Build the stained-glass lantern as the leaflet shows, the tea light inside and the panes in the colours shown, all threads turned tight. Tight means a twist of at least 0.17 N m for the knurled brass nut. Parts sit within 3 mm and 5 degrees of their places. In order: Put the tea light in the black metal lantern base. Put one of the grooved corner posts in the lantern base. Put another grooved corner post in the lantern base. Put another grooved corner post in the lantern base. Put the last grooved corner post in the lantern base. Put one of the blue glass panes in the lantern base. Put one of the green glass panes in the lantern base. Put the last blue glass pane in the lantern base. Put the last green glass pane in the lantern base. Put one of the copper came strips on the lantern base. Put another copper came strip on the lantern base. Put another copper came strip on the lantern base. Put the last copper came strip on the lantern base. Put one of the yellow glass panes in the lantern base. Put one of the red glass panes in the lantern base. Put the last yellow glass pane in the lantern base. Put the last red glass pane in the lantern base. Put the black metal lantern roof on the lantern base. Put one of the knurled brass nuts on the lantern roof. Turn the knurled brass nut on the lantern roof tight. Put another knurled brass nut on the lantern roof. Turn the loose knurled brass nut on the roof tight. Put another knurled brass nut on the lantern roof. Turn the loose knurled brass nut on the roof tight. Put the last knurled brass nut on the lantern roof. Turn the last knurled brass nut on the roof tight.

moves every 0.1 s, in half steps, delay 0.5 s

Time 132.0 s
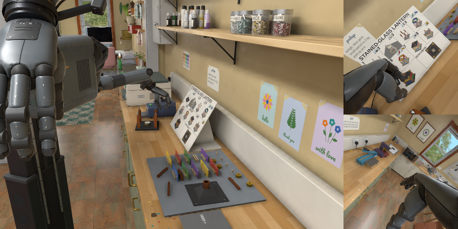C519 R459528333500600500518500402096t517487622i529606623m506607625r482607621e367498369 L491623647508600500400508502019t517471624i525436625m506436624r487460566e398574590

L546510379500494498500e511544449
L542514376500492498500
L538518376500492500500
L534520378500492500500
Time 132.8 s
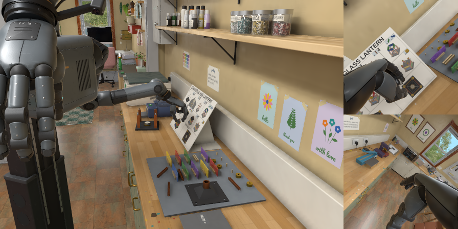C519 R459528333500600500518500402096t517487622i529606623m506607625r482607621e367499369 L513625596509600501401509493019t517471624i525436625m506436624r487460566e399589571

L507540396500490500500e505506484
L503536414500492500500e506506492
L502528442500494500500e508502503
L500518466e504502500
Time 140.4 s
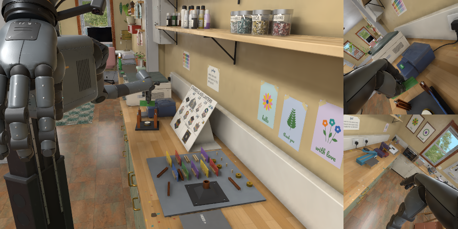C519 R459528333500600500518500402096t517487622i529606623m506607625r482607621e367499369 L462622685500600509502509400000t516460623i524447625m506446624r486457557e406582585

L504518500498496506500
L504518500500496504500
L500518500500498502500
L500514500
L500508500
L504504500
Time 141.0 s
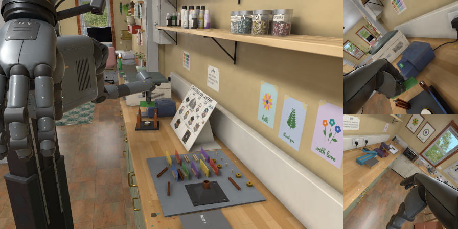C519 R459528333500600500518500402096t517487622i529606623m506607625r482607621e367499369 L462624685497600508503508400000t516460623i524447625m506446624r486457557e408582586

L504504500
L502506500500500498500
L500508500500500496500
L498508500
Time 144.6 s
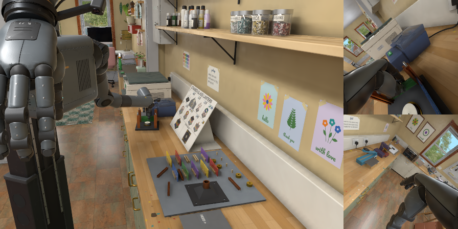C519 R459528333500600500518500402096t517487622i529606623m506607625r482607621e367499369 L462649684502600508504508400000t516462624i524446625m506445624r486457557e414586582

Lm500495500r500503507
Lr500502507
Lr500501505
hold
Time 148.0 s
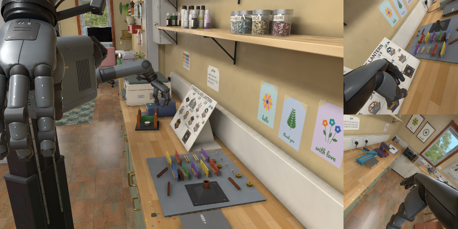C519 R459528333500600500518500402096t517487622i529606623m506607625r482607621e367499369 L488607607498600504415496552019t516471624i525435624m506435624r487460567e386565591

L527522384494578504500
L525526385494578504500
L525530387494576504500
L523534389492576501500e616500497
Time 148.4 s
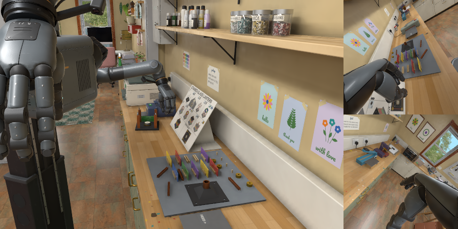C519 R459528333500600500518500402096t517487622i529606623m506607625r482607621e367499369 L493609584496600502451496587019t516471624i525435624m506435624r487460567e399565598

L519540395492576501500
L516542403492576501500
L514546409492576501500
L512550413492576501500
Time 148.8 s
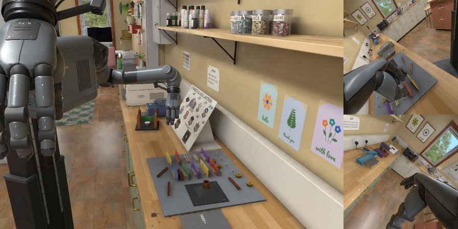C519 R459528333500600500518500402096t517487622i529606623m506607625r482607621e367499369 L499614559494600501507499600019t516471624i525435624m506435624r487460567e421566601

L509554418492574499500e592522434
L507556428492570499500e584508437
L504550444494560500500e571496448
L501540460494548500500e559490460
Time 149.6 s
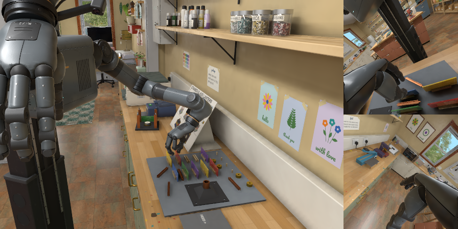C519 R459528333500600500518500402096t517487622i529606623m506607625r482607621e367498369 L504635521491600499592508539019t516471624i525435624m506435624r487460567e464571580

hold
L500500500498500500500
hold
hold
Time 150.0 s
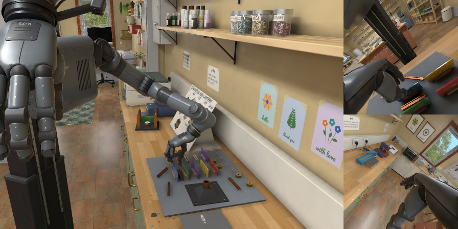C519 R459528333500600500518500402096t517487622i529606623m506607625r482607621e367499369 L504639517491600499597509522019t516471624i525435624m506435624r487460567e469571575

hold
hold
hold
L498500502
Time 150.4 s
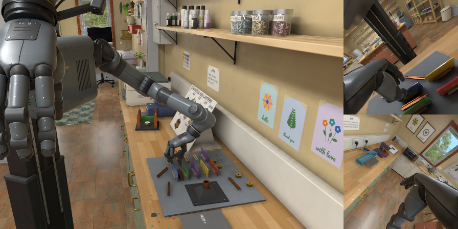C519 R459528333500600500518500402096t517487622i529606623m506607625r482607621e367499369 L504639517491600498597509522019t516471624i525435624m506435624r487460567e469571575

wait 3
L498510500
L498522500
L496536500500502500500
L496540500
L498536500
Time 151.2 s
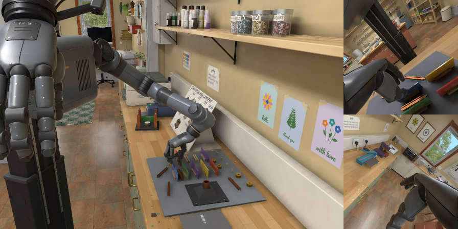C519 R459528333500600500518500402096t517487622i529606623m506607625r482607621e367499369 L504639517491600498597509522019t516471624i525435624m506435624r487460567e469571576

L500528500
L500514500
hold
L500500500
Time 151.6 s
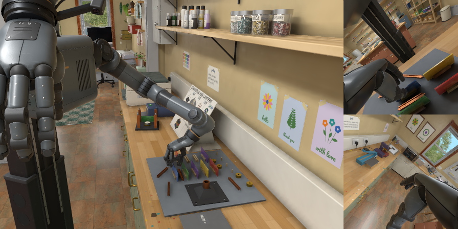C519 R459528333500600500518500402096t517487622i529606623m506607625r482607621e367499369 L503647517491600498597509521019t516471624i525435624m506435624r487460567e468573573

hold
Lt501496500i500502500m500502500
Lt501494500i500504500m500504500
Li500504500m500504500
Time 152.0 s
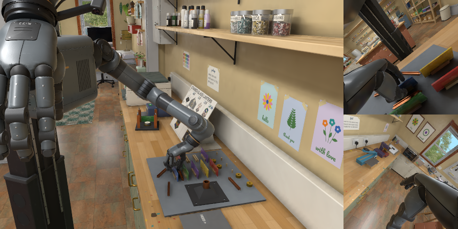C519 R459528333500600500518500402096t517487622i529606623m506607625r482607621e367499369 L503650517491600498597509521019t516471624i525435624m506435624r487460567e468575572

Lt500495500i500504500m500504500
Lt500495500i500504500m500504500
Lt500495500i500504500m500504500
Lt500495500i500505500m500505500
Lt500496500i500505500m500505500
Lt500499500m500502500
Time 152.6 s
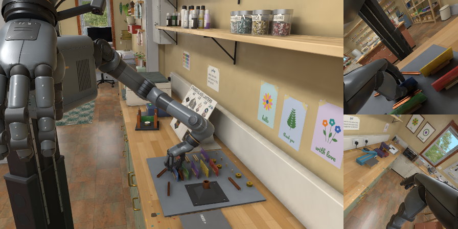C519 R459528333500600500518500402096t517487622i529606623m506607625r482607621e367499369 L503650517491600498597509521010t517466624i525439624m506439624r487460567e468575572

Lt501490496i500503498m500503498r500500499
Lt502481492i499507497m500506496r500500497
Lt503475489i499510496m500509495
Lt503477490i499511496m500510495r500500497
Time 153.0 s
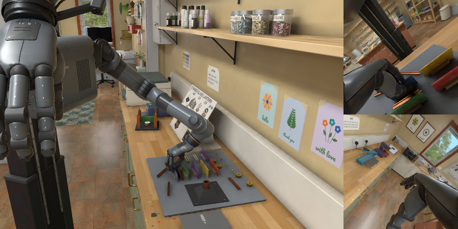C519 R459528333500600500518500402096t517487622i529606623m506607625r482607621e367499369 L503650517491600498597509521001t517461624i524444625m506444625r487460567e468574572

L498498500i499511495r500500497
L498486500r500500497
L500470500r500500497
L502448504500496500500
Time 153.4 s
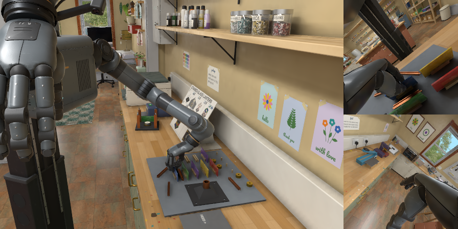C519 R459528333500600500518500402096t517487622i529606623m506607625r482607621e367499369 L503650517491600498597509521000t517459623i524444625m506444624r487460565e468575572

L503428514502490500500r500499497
L506414532502476498500
L511408553504462498500
L509404573504452500500r500499498
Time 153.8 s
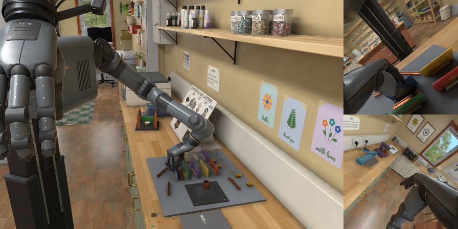C519 R459528333500600500518500402096t517487622i529606623m506607625r482607621e367499369 L503647517491600498597509521000t517458623i524444624m506445624r487460561e468574573

L507402585504448500500
L500406596504446498500
L496414600502444498500
L489422604502444498500
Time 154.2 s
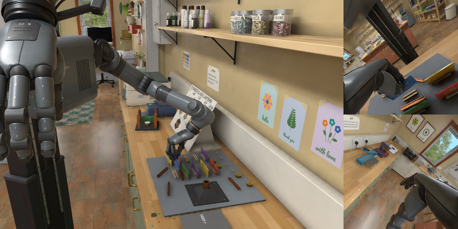C519 R459528333500600500518500402096t517487622i529606623m506607625r482607621e367499369 L504632522493600498594507533000t517458623i524444624m506445624r487459558e465566584

L485430605502446498500
L481440607502448500500
L479448611502448500500
L472456618502446498500
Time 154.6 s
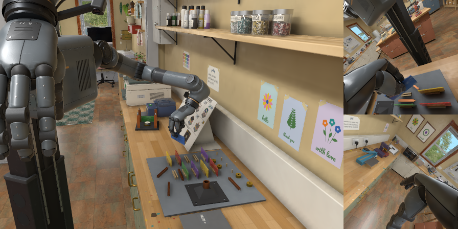C519 R459528333500600500518500402096t517487622i529606623m506607625r482607621e367499369 L505612541495600499575505566000t517458623i524444624m506445624r487458556e452549601

L468462624504444498500
L462470630504442500500
L458478628502444498500
L454488627502444498500e421536481
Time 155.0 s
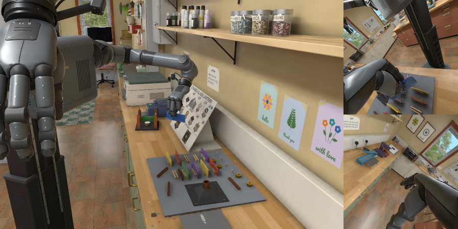C519 R459528333500600500518500402096t517487622i529606623m506607625r482607621e367499369 L501596567498600498538503592000t517458623i524444624m506445624r487458556e431538610

L452496627500442498500
L448504627500442498500e443534476
L446510625500442498500e453536475
L442520621500442498500e457530475
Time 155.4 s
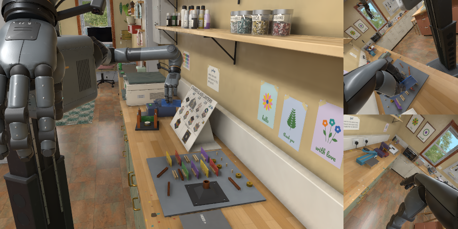C519 R459528333500600500518500402096t517487622i529606623m506607625r482607621e367499369 L495590590500600499503501600000t517458623i524444624m506445624r487458556e410542609

L438528618500442498500e470538474
L435536614500440498500e476542472
L433546608500438498500
L429556602500438498500
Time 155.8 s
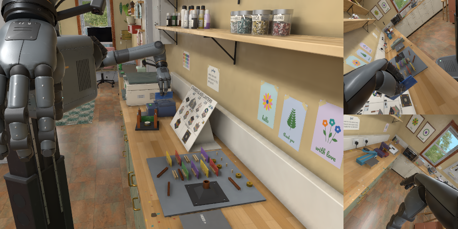C519 R459528333500600500518500402096t517487622i529606623m506607625r482607621e367499369 L484589617502600499461502592000t517458623i524444624m506445624r487458556e397550604

L428564596498438496500
L431572584498440496500
L431578570498442498500t504479491m500510495r500499500
L441572552498448498500
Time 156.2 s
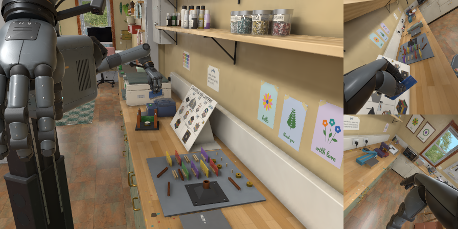C519 R459528333500600500518500402096t517487622i529606623m506607625r482607621e367499369 L471595641505600499426504567000t517458623i524444624m506445624r487458556e391557599

L452562537500458498500
L468546524500470498500
L481532513500482500500
L492516505500492500500
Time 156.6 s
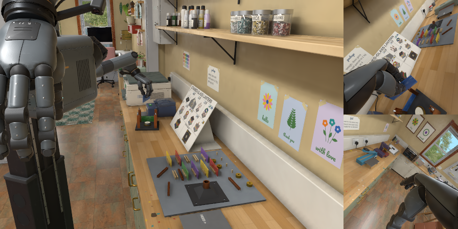C519 R459528333500600500518500402096t517487622i529606623m506607625r482607621e367499369 L455611662508600499403508523000t517458623i524444624m506445624r486458556e388562594

L496506502
hold
hold
hold
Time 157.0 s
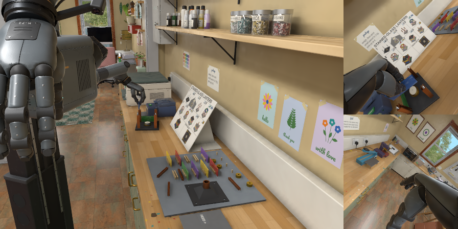C519 R459528333500600500518500402096t517487622i529606623m506607625r482607621e367499369 L447621668509600499400509501000t517458623i524444624m506445624r486457556e386566591

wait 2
L498508498506500498500
L498516498510502499500
L496520496510504499500
L498520498510504499500
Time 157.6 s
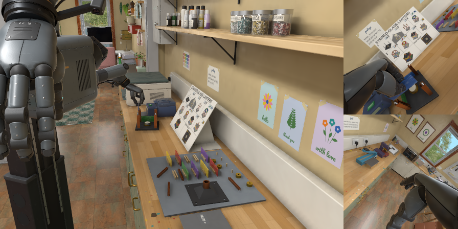C519 R459528333500600500518500402096t517487622i529606623m506607625r482607621e367499369 L447622668509600500400509499000t517458623i524444624m506445624r486457556e386566590

L498520498506502498500
L498514500
L500508498
L500504496
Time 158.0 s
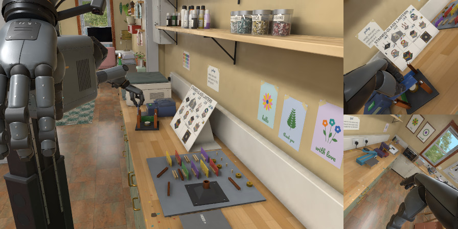C519 R459528333500600500518500402096t517487622i529606623m506607625r482607621e367499369 L446625668510599505400510501000t517458623i524444624m506445624r486457556e385568588

L500506496
L500506500498500500500
L500508500496500500500
L500506502496500500500
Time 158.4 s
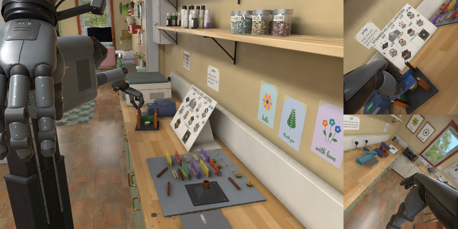C519 R459528333500600500518500402096t517487622i529606623m506607625r482607621e367499369 L446628667511599508401510502000t517458623i524444624m506445624r486457556e385570587

L500506500
hold
hold
hold
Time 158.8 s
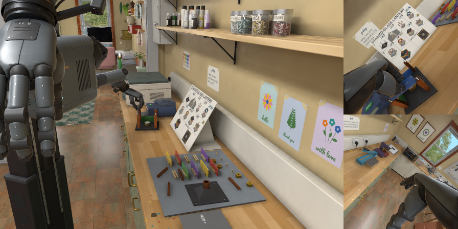C519 R459528333500600500518500402096t517487622i529606623m506607625r482607621e367499369 L446630667511599506401511502000t517459623i524444624m506445624r486457556e386570587

L500506502496500500500
L500514506492500499500
L500524506
L500532504496500500500
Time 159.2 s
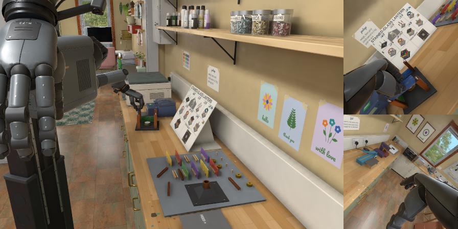C519 R459528333500600500518500402096t517487622i529606623m506607625r482607621e367499369 L446630667511599505401511502000t517459623i524444624m506445624r486457556e386570588

L500552502
L500564502
L500558500
L500544500
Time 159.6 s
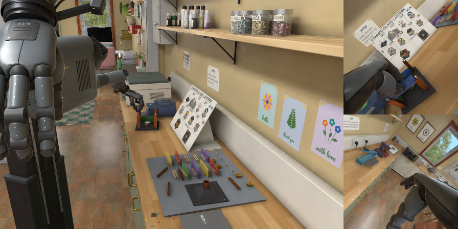C519 R459528333500600500518500402096t517487622i529606623m506607625r482607621e367499369 L446633668511599502401511502000t517459623i524444624m506445624r486457556e389570590

L500528502
L500516502
L500508500
hold
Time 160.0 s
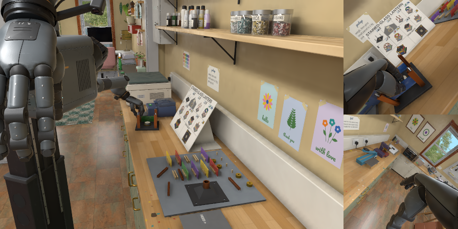C519 R459528333500600500518500402096t517487622i529606623m506607625r482607621e367499369 L446645668511599500401511502000t517459623i524444624m506445624r486457556e396572591

hold
hold
Lt503484494i499509497m500507497
Lt501494498i500503499m500503499
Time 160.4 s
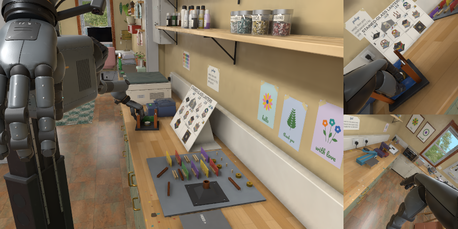C519 R459528333500600500518500402096t517487622i529606623m506607625r482607621e367499369 L446650668511599501401511502000t517459623i524444624m506445624r486457556e399573592

Lt500501500i500499500m500499500
Lt500501500i500499500m500499500
Lt500501500i500498500m500498500
Lt500502500i500498500m500498500
Lt500507500i501494500m500494500r500501502
Lt500509500i501494500m500494500r500501505
Lt500507500i500496500m500496500r500501505
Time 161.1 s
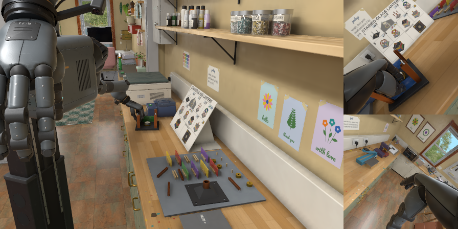C519 R459528333500600500518500402096t517487622i529606623m506607625r482607621e367499369 L446650668511599501401511502001t517461624i524443625m506443624r486457556e399573592

Li500499500r500501505
Lr500501505
Lr500501504
Lr500501503
hold
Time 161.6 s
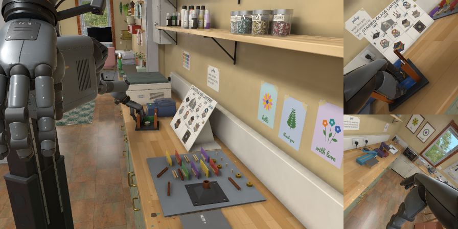C519 R459528333500600500518500402096t517487622i529606623m506607625r482607621e367499369 L446650668511599501401511502014t517468624i525437624m506437624r487458560e399573592

hold
L500488500
L500472500
L500446498
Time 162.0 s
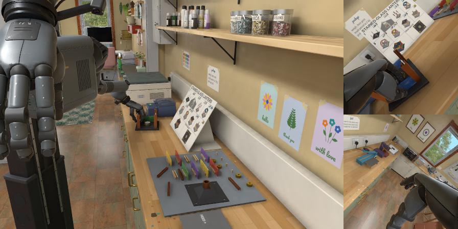C519 R459528333500600500518500402096t517487622i529606623m506607625r482607621e367499369 L446650668511599501401511502017t517470624i525437624m506437624r487460566e399573592

L500426498
L502412496e452474495
L509414489496500504500t500501500i500499500m500498500e458472499
L526436470489502511500
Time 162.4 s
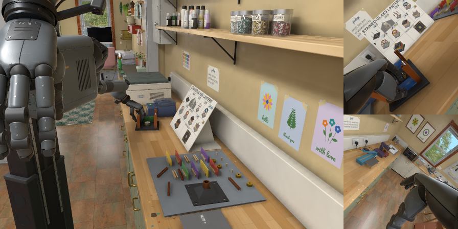C519 R459528333500600500518500402096t517487622i529606623m506607625r482607621e367499369 L446647668511599501401511502017t517470624i525437624m506437624r487460566e397572591

L547462449485504519500m500499500
L567478428480504525500
L578488411480504531500
L580492401484504533500
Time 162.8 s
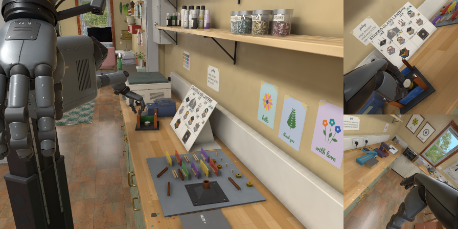C519 R459528333500600500518500402096t517487622i529606623m506607625r482607621e367499369 L447629667510600500400510501017t517470624i525436624m506437624r487460566e388568590

L581492397488504535500
L577494395494502532500
L575498393500500530500
L573500390506498526500
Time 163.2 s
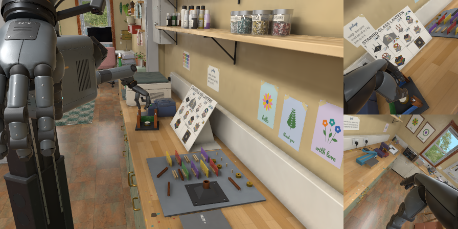C519 R459528333500600500518500402096t517487622i529606623m506607625r482607621e367499369 L459623652492599488400492504019t517471624i525436624m506436624r487460566e387565592

L571500388511498523500
L567502388513498519500
L565502386515496513500
L561504386520496507500
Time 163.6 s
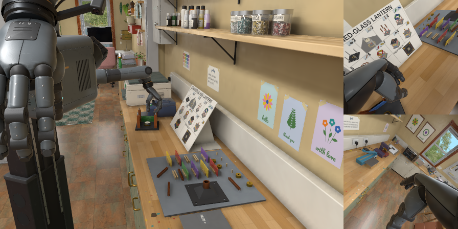C519 R459528333500600500518500402096t517487622i529606623m506607625r482607621e367499369 L475622629468593484405468506019t517471624i525436624m506436624r487460566e392564595

L558508381522496503500
L554510381522494497500
L552512381521494491500
L546514381519494485500
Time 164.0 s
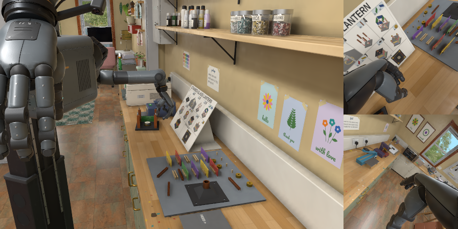C519 R459528333500600500518500402096t517487622i529606623m506607625r482607621e367499369 L489622606455589492411455500019t517471624i525436624m506436624r487460566e401565598

L542518378517494479500
L536520380516494475500
L532522380512496473500
L528526378504496468500
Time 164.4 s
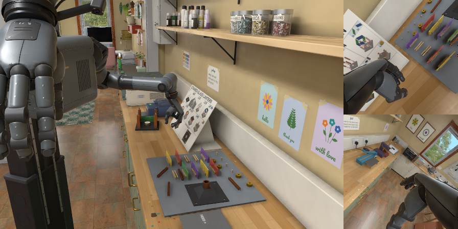C519 R459528333500600500518500402096t517487622i529606623m506607625r482607621e367499369 L501624581456590505411456490019t517471624i525436624m506436624r487460566e413569598

L522530377498496466500
L513534383494496466500
L509536386490498465500
L504534404486500469500
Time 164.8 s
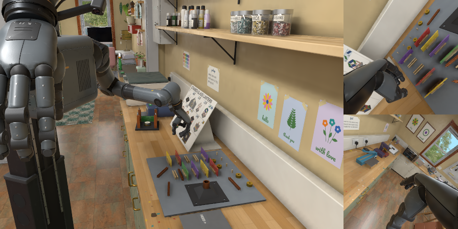C519 R459528333500600500518500402096t517487622i529606623m506607625r482607621e367499369 L511629551474595515405477481019t517471624i525436624m506436624r487460566e423577592

L501530426485500477500
L497524452487500485500
L498516472491500491500
L499508490496500496500e498498500
